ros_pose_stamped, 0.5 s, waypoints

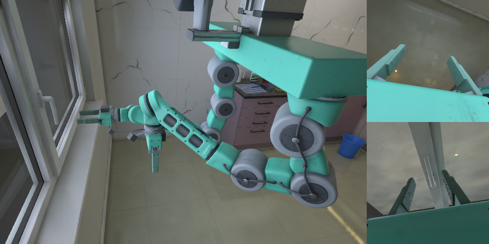R 615 -317 1297, 100 -3 0, 3 100 0, 62. L 324 -60 1223, 0 0 -100, 0 -100 0, 104. Base. Camera 416 617 1791, -25 -83 -50, -97 25 6
right_pose: {position: {x: 0.6148, y: -0.3168, z: 1.2965}, orientation: {x: 0.008, y: 0.708, z: -0.012, w: 0.706}}
right_gripper: {position: 0.0623}
left_pose: {position: {x: 0.3243, y: -0.0598, z: 1.2229}, orientation: {x: 1.000, y: 0.000, z: 0.000, w: 0.000}}
left_gripper: {position: 0.1040}
base: {forward: 0.0000, left: 0.0000, turn_left: 0.000}

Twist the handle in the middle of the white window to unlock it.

right_pose: {position: {x: 0.7122, y: -0.3187, z: 1.2980}, orientation: {x: 0.008, y: 0.708, z: -0.011, w: 0.706}}
right_gripper: {position: 0.0413}
left_pose: {position: {x: 0.3243, y: -0.0599, z: 1.2231}, orientation: {x: 1.000, y: 0.000, z: 0.000, w: 0.000}}
